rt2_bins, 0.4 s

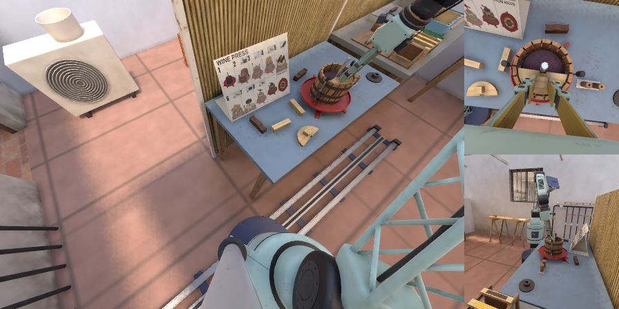R 898 108 949, 8 22 -97, 92 -39 -1, 32. Base. Head 31 64. Camera 33 242 1445, 38 23 -90, 51 -86 0

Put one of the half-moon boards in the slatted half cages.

0 128 128 117 128 128 128 225 128 128 128 128 128
